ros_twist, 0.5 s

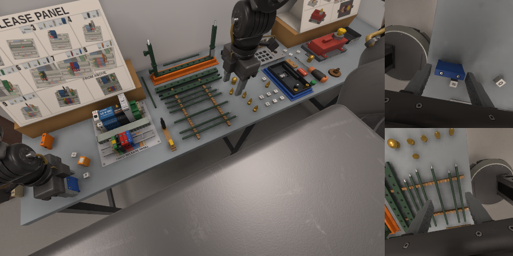R 401 -320 975, 0 0 -100, -100 -1 0, 59. L 374 278 831, 0 0 -100, 100 2 0, 64. Base. Camera 109 -29 1388, 43 -21 -88, -44 -90 0

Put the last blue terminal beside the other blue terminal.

right_twist: {linear: {x: 0.000, y: 0.000, z: 0.000}, angular: {x: 0.00, y: 0.00, z: 0.00}}
right_gripper: {position: 0.059}
left_twist: {linear: {x: 0.000, y: 0.000, z: 0.009}, angular: {x: 0.00, y: 0.00, z: 0.00}}
left_gripper: {position: 0.036}
cmd_vel: {linear: {x: 0.000, y: 0.000}, angular: {z: 0.000}}
